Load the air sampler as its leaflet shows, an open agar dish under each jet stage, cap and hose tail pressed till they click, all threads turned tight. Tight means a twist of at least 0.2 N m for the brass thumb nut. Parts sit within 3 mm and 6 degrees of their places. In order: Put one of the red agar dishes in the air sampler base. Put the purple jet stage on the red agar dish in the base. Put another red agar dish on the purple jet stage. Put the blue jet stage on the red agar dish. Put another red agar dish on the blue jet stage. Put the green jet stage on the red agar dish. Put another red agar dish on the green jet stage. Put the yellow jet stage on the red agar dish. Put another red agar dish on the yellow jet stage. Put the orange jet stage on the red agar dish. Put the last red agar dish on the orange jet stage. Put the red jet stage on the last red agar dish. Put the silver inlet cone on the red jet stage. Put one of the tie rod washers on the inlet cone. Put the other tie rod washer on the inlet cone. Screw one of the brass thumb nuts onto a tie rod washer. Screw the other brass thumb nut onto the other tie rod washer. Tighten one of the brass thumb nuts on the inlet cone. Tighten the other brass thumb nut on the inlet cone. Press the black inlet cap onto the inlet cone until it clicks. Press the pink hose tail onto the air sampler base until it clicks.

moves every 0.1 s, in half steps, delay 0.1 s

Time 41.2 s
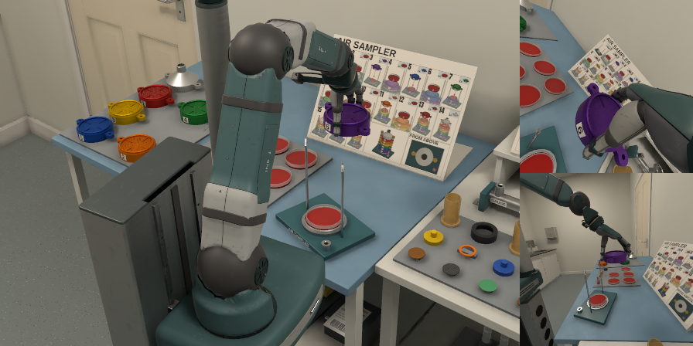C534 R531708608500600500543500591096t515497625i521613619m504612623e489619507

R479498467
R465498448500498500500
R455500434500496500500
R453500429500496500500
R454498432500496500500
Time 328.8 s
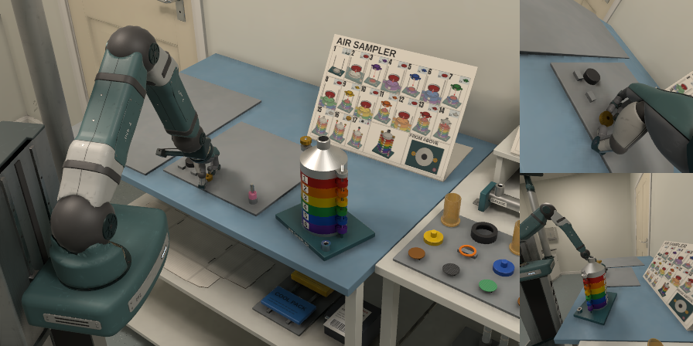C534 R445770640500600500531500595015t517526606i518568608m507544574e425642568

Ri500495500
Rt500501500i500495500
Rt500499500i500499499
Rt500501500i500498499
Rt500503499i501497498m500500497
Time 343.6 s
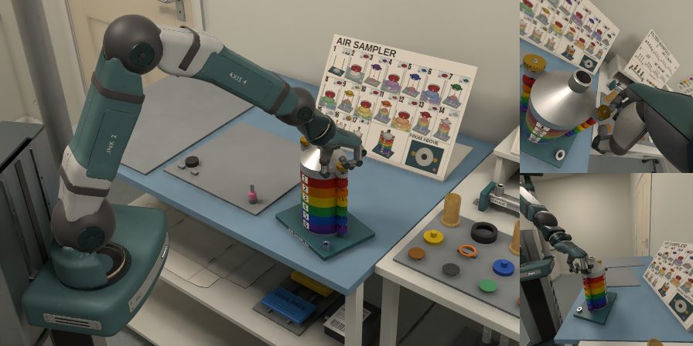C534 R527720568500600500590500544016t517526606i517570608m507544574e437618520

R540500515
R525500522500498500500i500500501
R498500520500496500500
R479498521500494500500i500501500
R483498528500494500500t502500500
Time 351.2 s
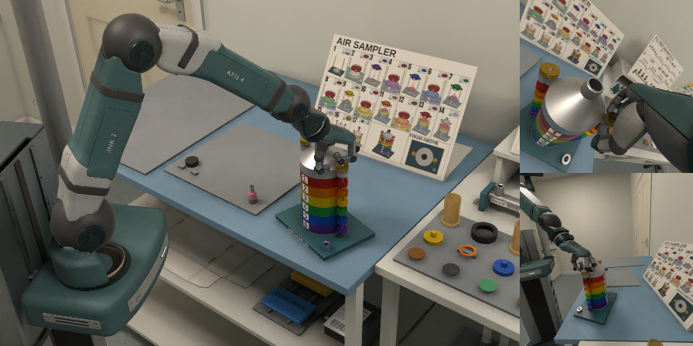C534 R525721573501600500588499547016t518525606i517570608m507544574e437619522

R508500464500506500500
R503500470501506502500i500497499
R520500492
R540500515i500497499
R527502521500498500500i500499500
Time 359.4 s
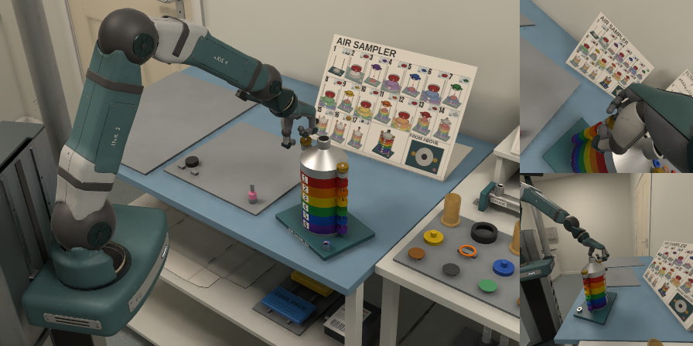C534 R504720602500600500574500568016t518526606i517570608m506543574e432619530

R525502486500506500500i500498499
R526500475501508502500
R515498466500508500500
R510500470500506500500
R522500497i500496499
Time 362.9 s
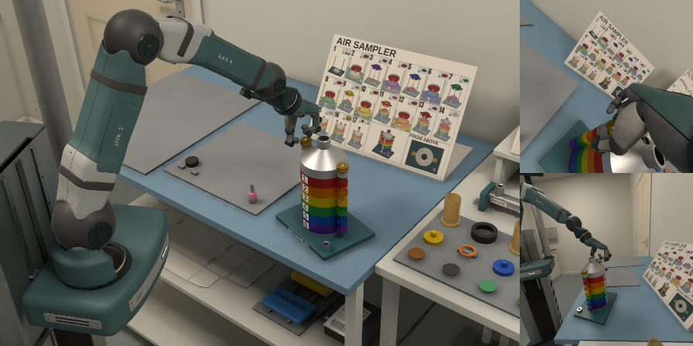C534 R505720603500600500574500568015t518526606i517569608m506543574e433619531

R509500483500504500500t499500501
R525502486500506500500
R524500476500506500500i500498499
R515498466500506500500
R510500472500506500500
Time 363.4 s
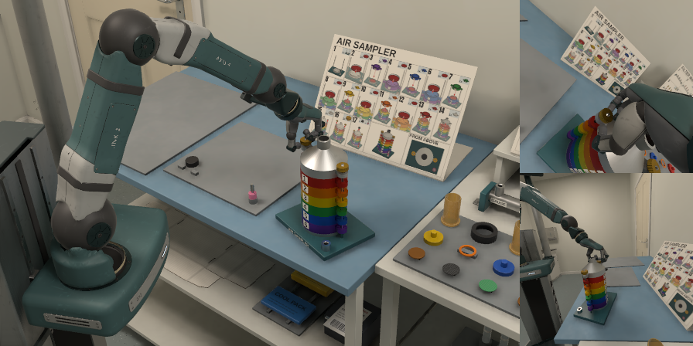C534 R509720598500600500576500565017t517526607i517571608m506543574e433619529

R522500497i500496499
R535500525i500497499
R521502527500498500500i500499500
R493502519500496500500i500501500
R476498516500494500500
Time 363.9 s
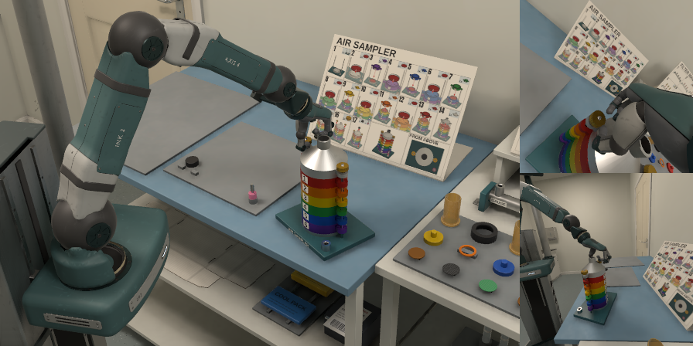C534 R513721601500600500576500564016t515525607i517567607m506543574e436621531

R475498522500494500500
R483500532500494500500t504500499
R488500531500494500500
R478500505t504502498
R468500472500500500500
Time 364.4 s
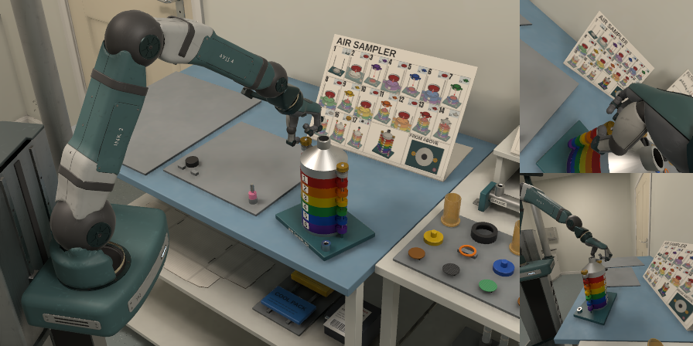C534 R507721606500600500573500568016t518525606i517568607m506543574e434621532

R484498467500504500500t499501500
R509500481500504500500
R526502484500506500500
R526500475500508500500t499500500
R515498468500508500500
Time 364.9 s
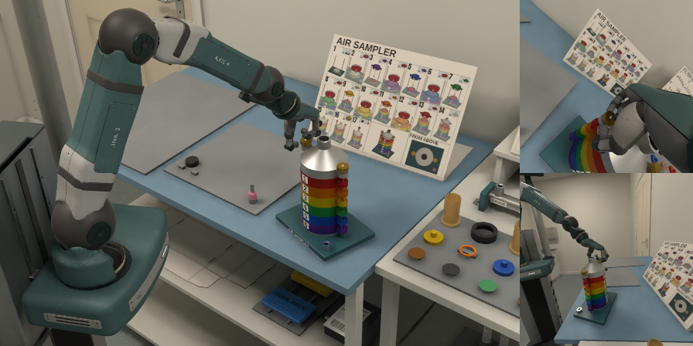C534 R508721600500600500576500565016t517526606i517571608m506543574e433619529

R510500472500506500500i500497500
R522500497
R535500525i500497500
R519500528500498500500i500500499
R493500519500496500500i500501500
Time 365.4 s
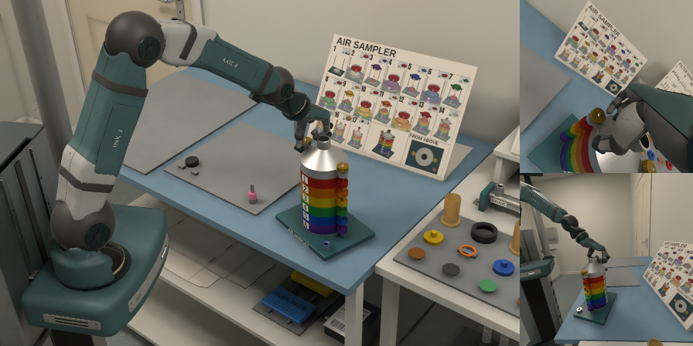C534 R514721600500600500577500564015t516525606i517567608m506543574e436621531

R476498516500494500500
R474500525500494500500t503500500
R483500532500494500500
R489500533500494500500t506501499
R489502512t504502499
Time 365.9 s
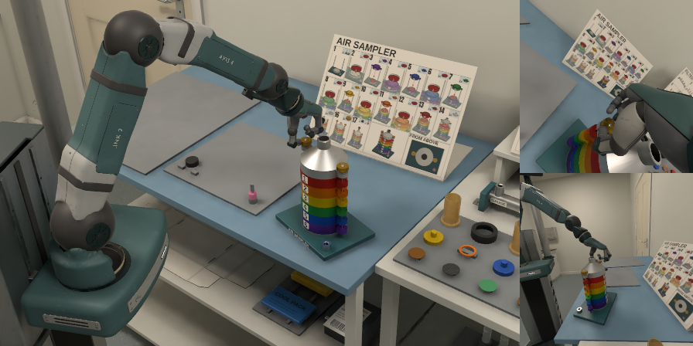C534 R508721606500600500574500568017t517525607i517569608m506543574e435621533

R485500486500500500500t501501500
R498498471502504499500t499500500
R514500471500506500500t498500500
R518502482
R508500491500502500500
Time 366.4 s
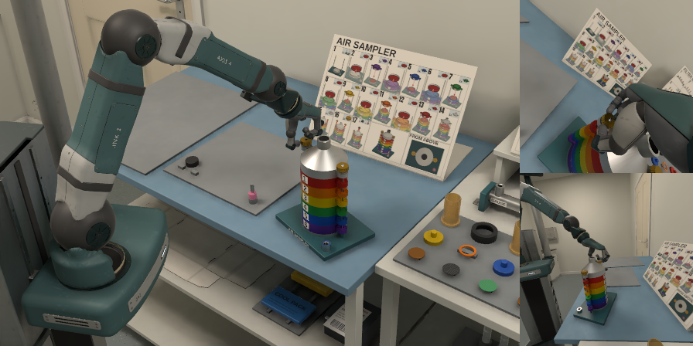C534 R509721602500600500575500566016t517525606i517569608m506543574e434620531

hold
R499500498
R499502502
R489500512500496500500
R479498519500494500500
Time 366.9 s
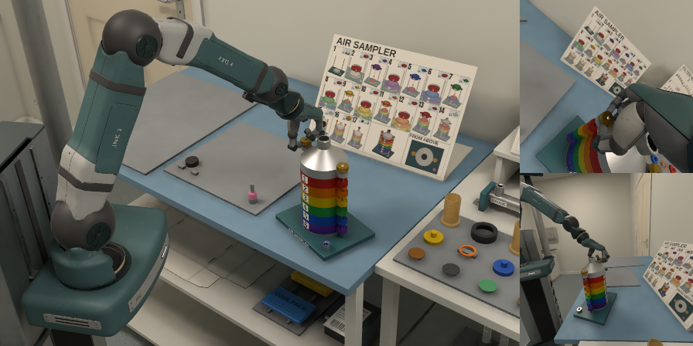C534 R508721602500600500575500566016t517525606i517569608m506543574e434620531

R475498508500494500500
R479500492
R495500485500502500500
R515500487500504500500
R524500484500506500500
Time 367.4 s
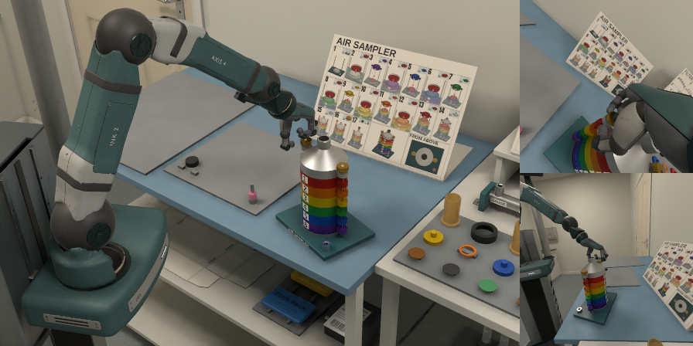C534 R506721602500600500574500567016t517525606i517570608m506543574e432619530

R524500476500506500500
R515500468500506500500i500497499
R510500472500506500500
R522500497i500496499
R536500522i500497499
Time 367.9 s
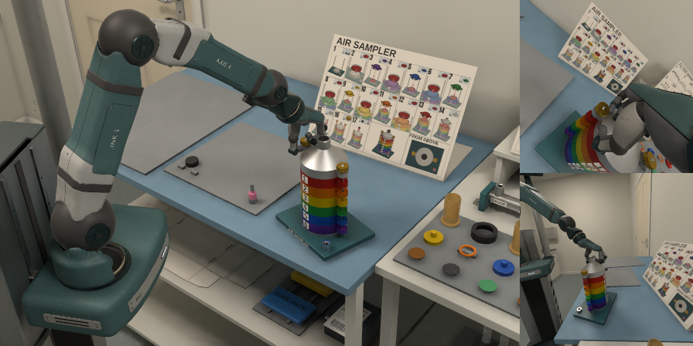C534 R511721597500600500577500564016t517525606i517568608m506543574e434620529

R521500527500498500500i500499500
R491500519500496500500i500501500
R476498516500494500500
R476500524500494500500
R483500532500494500500
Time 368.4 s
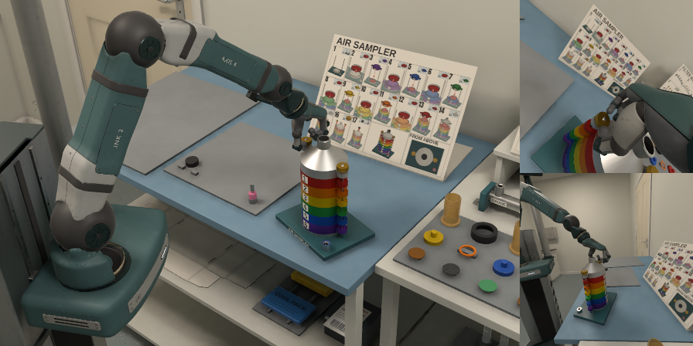C534 R510721602500600500575500566017t515524607i517568607m506543574e435621532

R488500529500494500500t504502499
R480500502
R468500472500500500500
R482498468502504499500t499500500
R509498481
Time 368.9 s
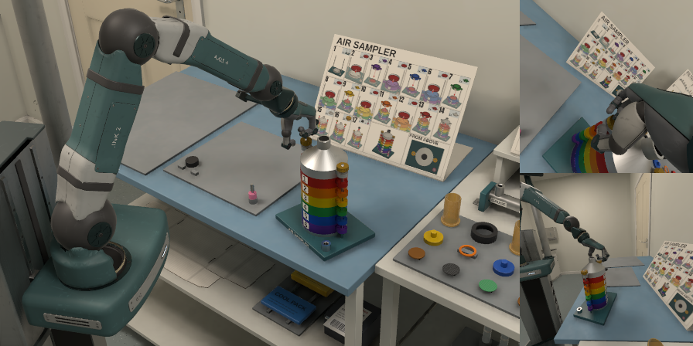C534 R504720602500600500574499568016t518526606i517569608m506543574e432619530

R525502486498506501500
R524500476499506502500
R515500468500508500500
R510500470i500496499
R522500497500504500500
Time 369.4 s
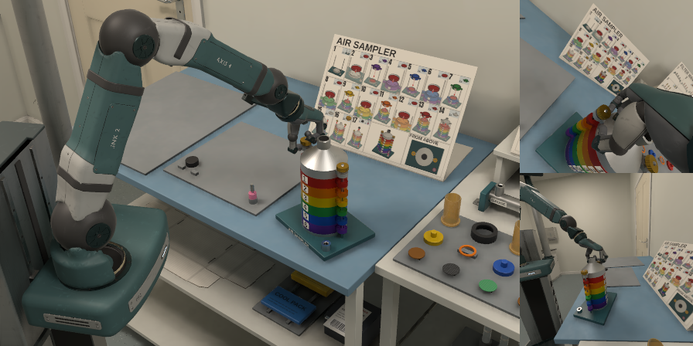C534 R509721596500600500577500564016t517525606i517570608m506543574e433619528

R539498524
R532502524500500500500
Ri500501500
R500500500
hold
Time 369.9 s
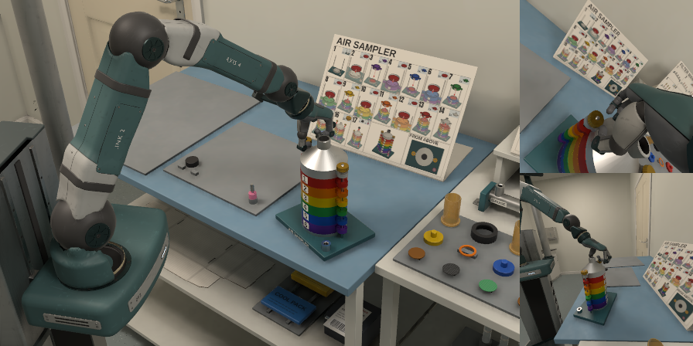C534 R514721600500600500577500564016t517525606i517568607m506543574e437621531

hold
hold
R490500503500498500500
R480500508500496500500
R474500516500494500500
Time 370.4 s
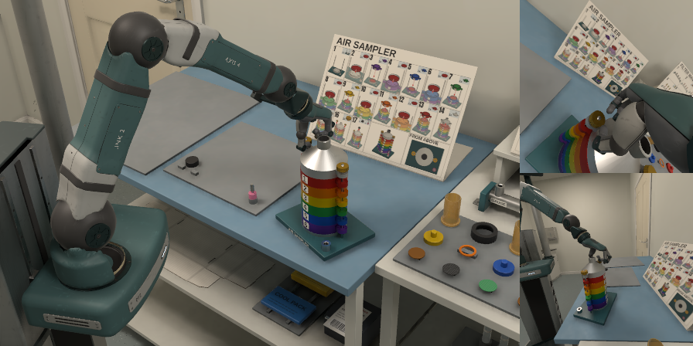C534 R513721601500600500576500565016t515525606i517569607m506543574e436621531

R476500524500494500500
R484500530500494500500t504501500
R488500531500494500500
R478500503
R468500472t501502498
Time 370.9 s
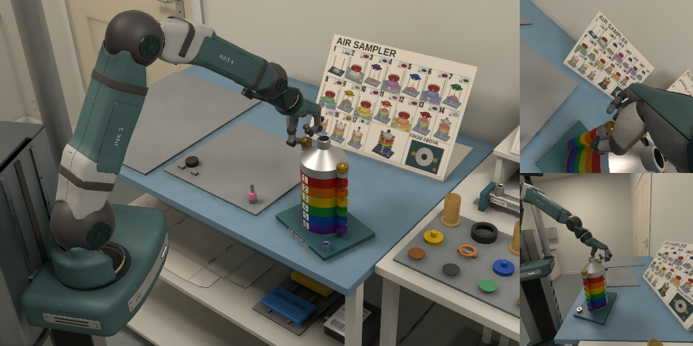C534 R507721606500600500573500568016t518525607i517569607m506543574e434621532

R484498467500502500500t500500499
R509500483500504500500t499500500
R525502486501506502500
R524500476501508502500
R515498468500508500500i500498500
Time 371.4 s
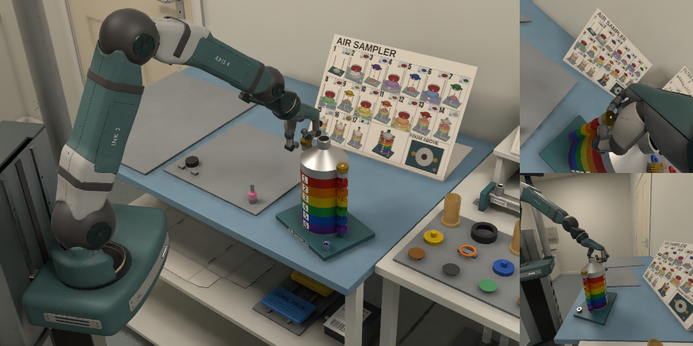C534 R508721600500600500576500565017t517526606i517571608m506543574e433619530

R510500472i500496500
R522500497
R534500523
R521500527
R493500519500498500500i500501500
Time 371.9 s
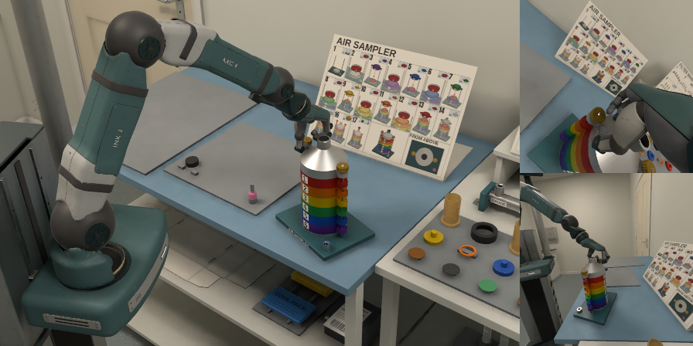C534 R514721600500600500577500564015t517525607i517567608m506543574e436621531

R476498516500494500500
R476500524500494500500
R483502532500494500500t503501499
R491500532500494500500t503501499
R487500512t502502498
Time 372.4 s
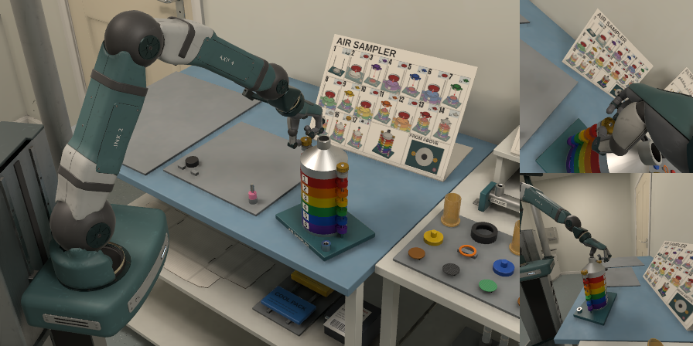C534 R509721606500600500573500568017t517524607i517568608m506543574e435621533

R484500488
R498498471502504499500t500501500
R514500471500506500500t499500500
R516502483500504500500
R508502493500502500500
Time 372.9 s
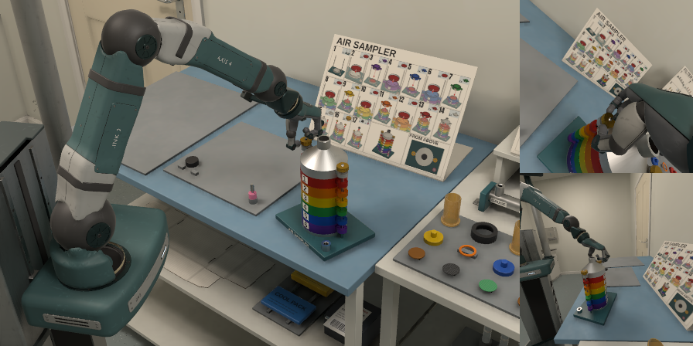C534 R509721601500600500575500566016t517525606i517569608m506543574e434620531

hold
R499498498
Rt500505501i500495500
hold
Ri501495500
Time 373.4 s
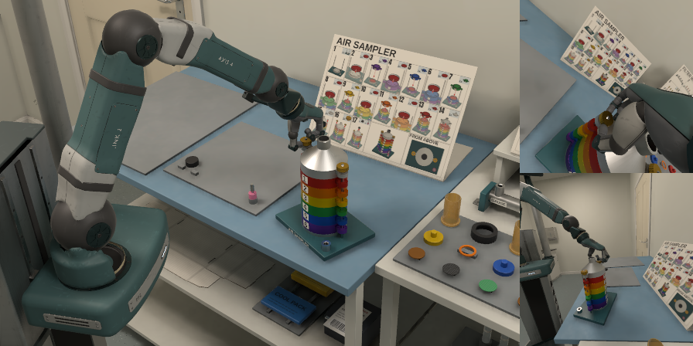C534 R509721601500600500575500566012t517528607i517566608m506543574e434620531

Rt500499499i500498499
Rt501501498i501497498m500500499
Rt501503498i501495497m500500497
hold
Rt500505499i501494498m500500497
Rm500500497
Rm500500497
Rm500500497
Rt501504498m500500497
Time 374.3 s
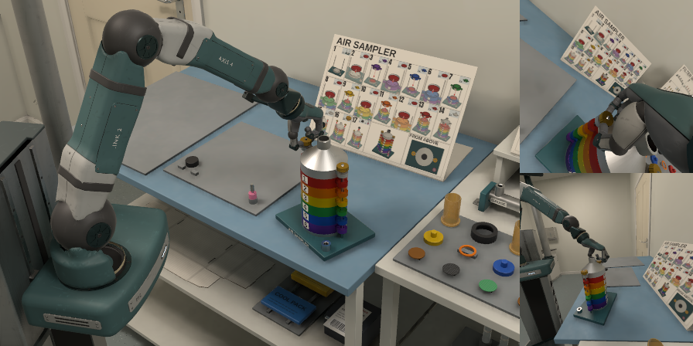C534 R509721601500600500575500566010t517529606i518565608m506544568e434620531

hold
Rm500500497
hold
hold
Rm500501498
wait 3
Rt500503499i500498499m500500501
Rt500498500i500504500m500500503
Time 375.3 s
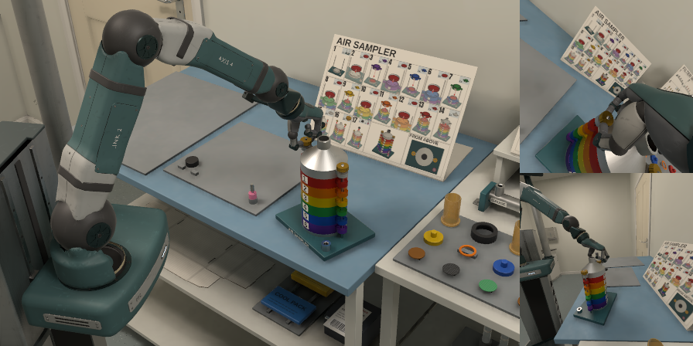C534 R509721601500600500575500566011t517529606i518565608m506545563e434620531

Rt499497500i501505500
Rt495498500i506503500m500500503
Rt490501500i511499500
Rt487503500i512495500m500499502
Rt491504500i508494500
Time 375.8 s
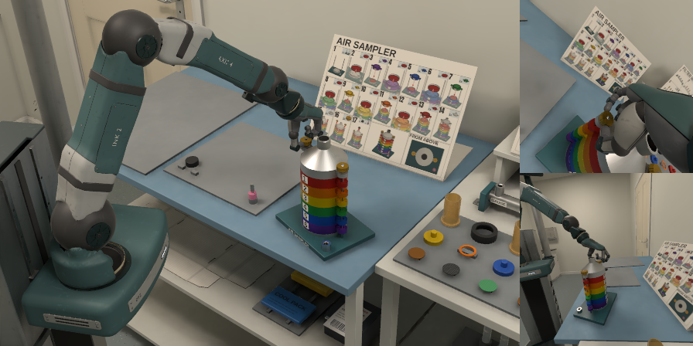C534 R509721601500600500575500566013t508528606i528567608m506544567e434620531

Rt497505499i502494499m500500502
Rt503508499i497493498
Rt505509499i495492498
Rt506505499m500500501
Ri496495498
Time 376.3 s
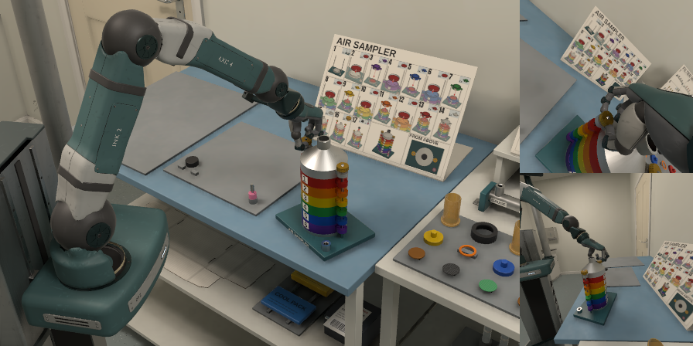C534 R509721601500600500575500566003t506534606i529561608m506544569e434620531

Rt506503498i495496497
Rt507503498i495496497
Rt508503498i494497498
Rt510503497i494496497
Rt510503497i494495497
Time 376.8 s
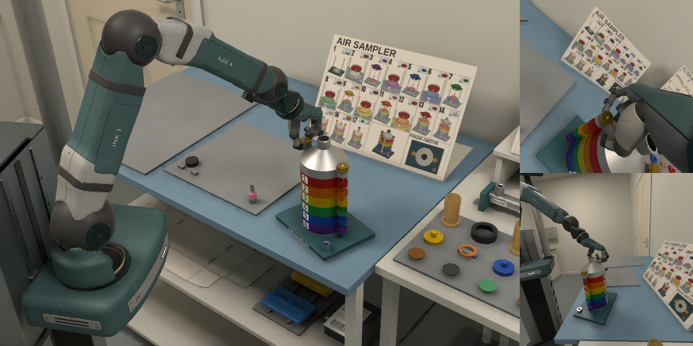C534 R509721601500600500575500566007t510533607i523564608m506544569e434620530

Rt509503497i495494497
Rt508504497
Rt504497500i498500500
R504500499t503496499i499503500m500500501
Rt502496499i499504500
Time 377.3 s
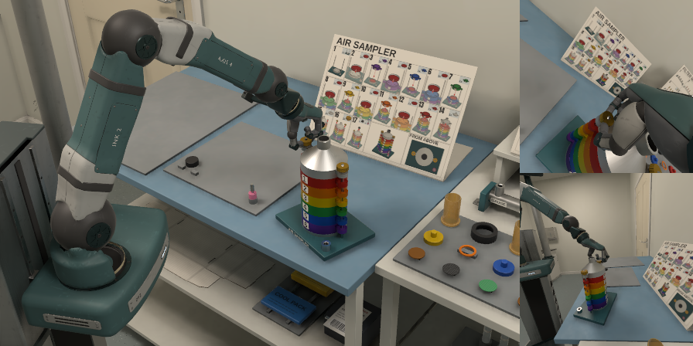C534 R509721601500600500575500566012t517528607i517566608m506544569e434620531

Rt498498499i503503499
Rt491500500i509500500
Rt486502500i513497500
Rt487504500i511495500
Rt493505500i505494499
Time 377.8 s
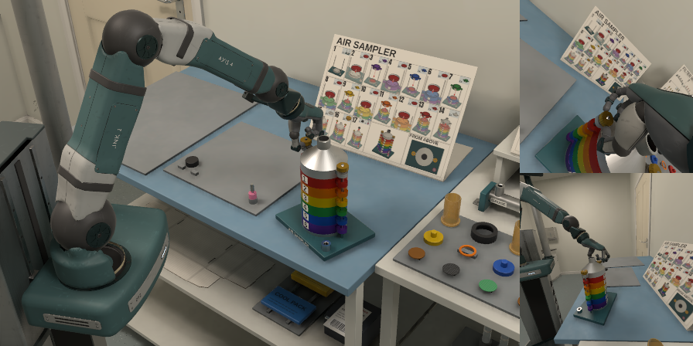C534 R509721601500600500575500566012t506528606i529566608m506544570e434620531

Rt500507500i499493499
Rt505509499i496491498
Rt507507499i496493498
Rt506504499i496495498
Rt506503498
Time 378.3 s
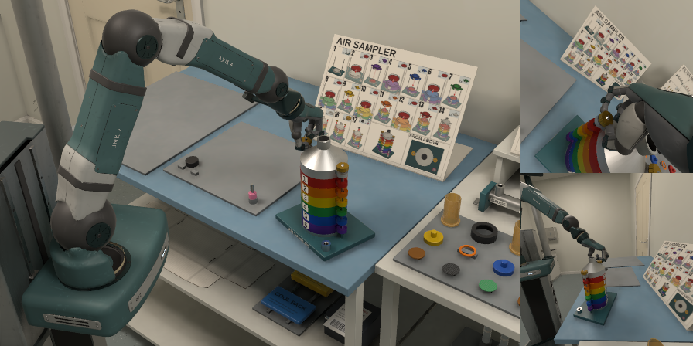C534 R509721601500600500575500566004t506534607i529561608m506544570e434620531

Rt507503498i495496498
Rt508503498i494497498
Rt509503497i493497497
Rt510503497i494496497
Rt510503497i495494497
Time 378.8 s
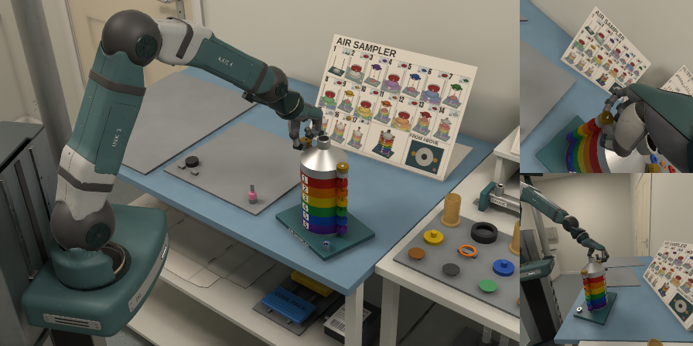C534 R509721601500600500575500566007t511533607i522565608m506544570e434620531

Rt509504497
Rt506504497
Rt504502498i499497499
Rt504498499i499502500
Rt504496499i499504500
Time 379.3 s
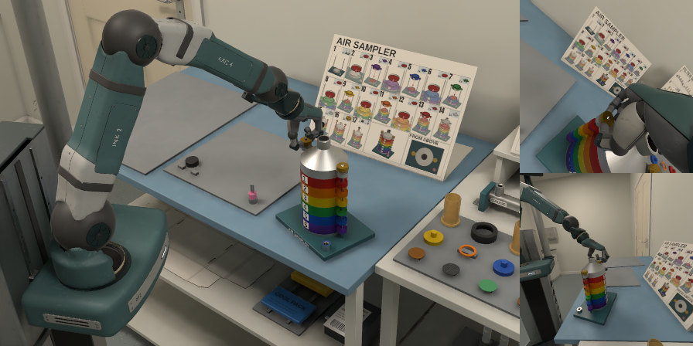C534 R509721601500600500575500566011t516529607i517566608m506544570e434620531

hold
Rt500498500
hold
Rt498500500i501501499
Rt500499500i500500499
Rt499498500m500500503
Rm500499504
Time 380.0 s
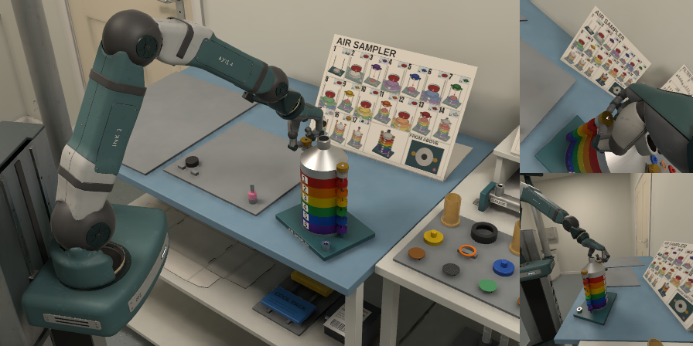C534 R509721601500600500575500566017t518525606i517569607m506544571e434620531

Rt499497500i500502500
Rm500500502
R500502500
hold
hold
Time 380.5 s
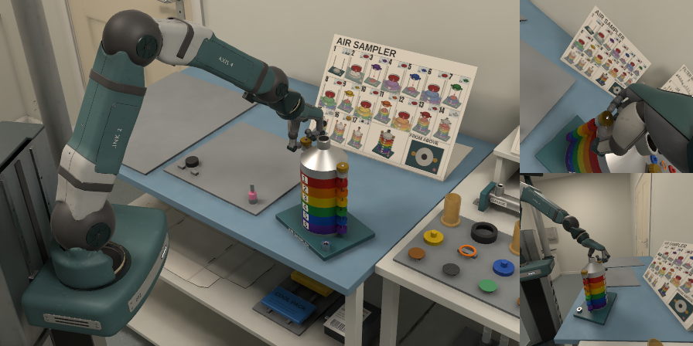C534 R509721601500600500575500566020t517522606i517571607m506544575e434620531

hold
R499502498
hold
R500502500
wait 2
R500502500
hold
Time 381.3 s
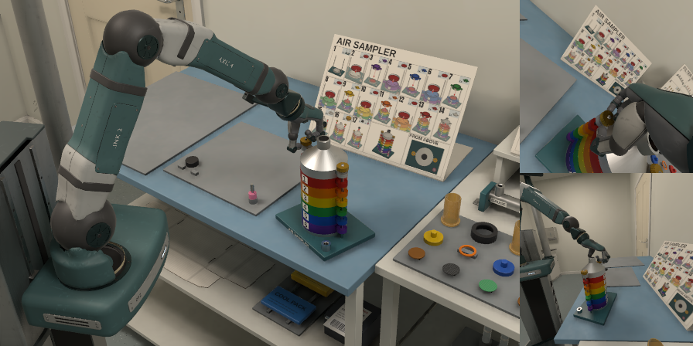C534 R509722601500600500575500566020t517522606i517571607m506544575e435620531

hold
hold
R499502498
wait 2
R500500500
R500498500
R500496500
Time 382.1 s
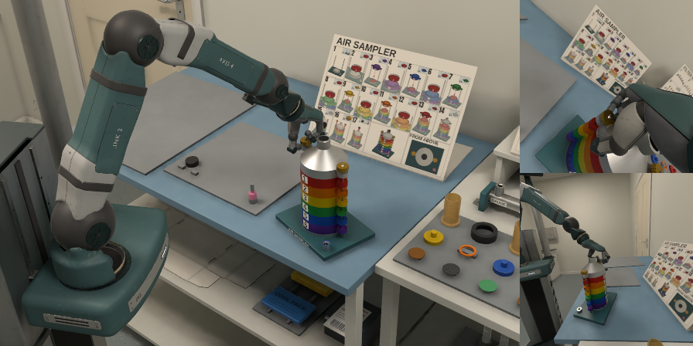C534 R509722601500600500575500566020t517522606i517571607m506544574e435620531

R500494500
hold
R500496500
hold
hold
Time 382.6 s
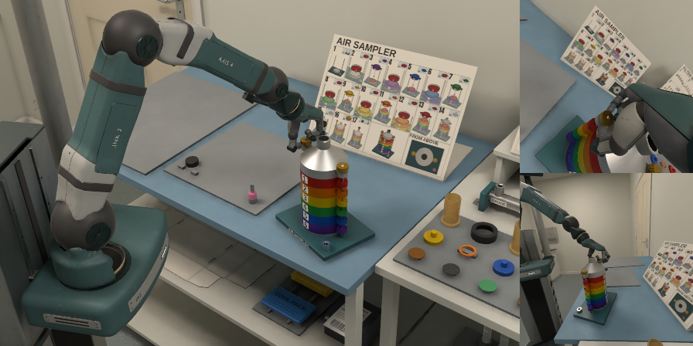C534 R509721601500600500575500566020t517522606i517571607m506544575e434620531

hold
Rt500505500i500495500
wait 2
Ri500495500
Rt500501500
Rt500498500i500499500
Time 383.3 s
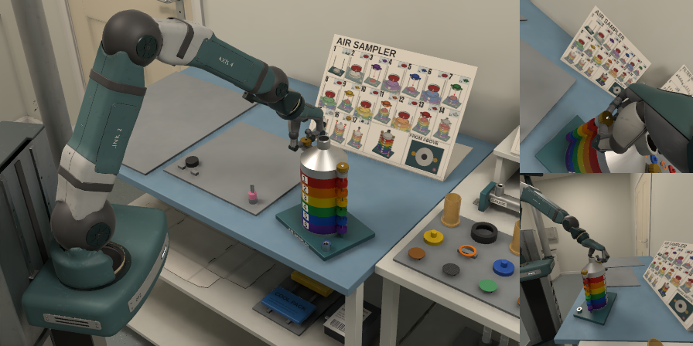C534 R509721601500600500575500566013t517527606i517565608m506544574e434620531

R499500498t500500499i500498499m500500499
Rt500503499i501496498m500500497
Rt500505498i501494497
Rt500504499m500500497
Rt501505499i501493498m500500497
Rm500500497
Rm500500497
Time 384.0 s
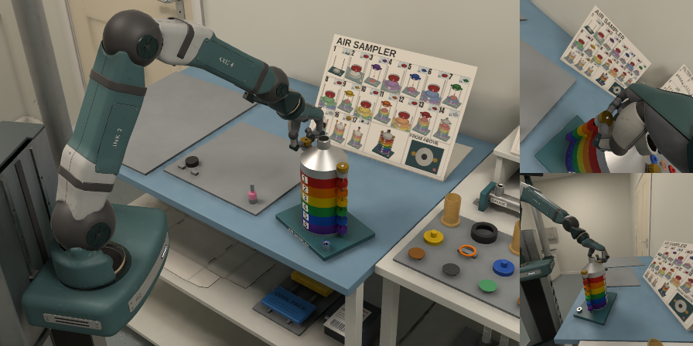C534 R509721601500600500575500566011t517529606i518564607m506544570e434620531

Rm500500497
R500500500m500500497
Rm500500497
hold
Rm500501497
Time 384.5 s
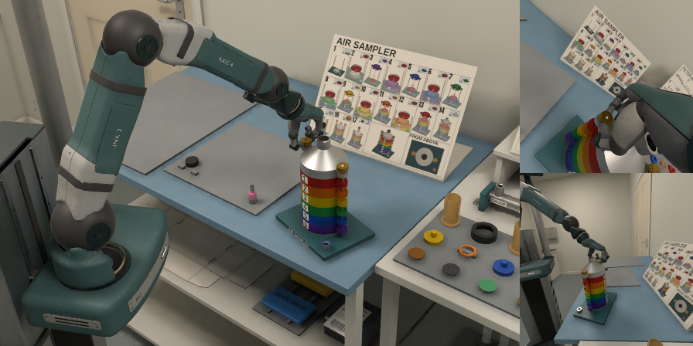C534 R509721601500600500575500566010t517529606i518564608m506544565e434620531

hold
hold
Rt500502499i500496499
R500500500499498498500t500500499i500499500m500499501
R498500501494488494500t500498500i500502500
R498500501488478489500t500495500i500504499
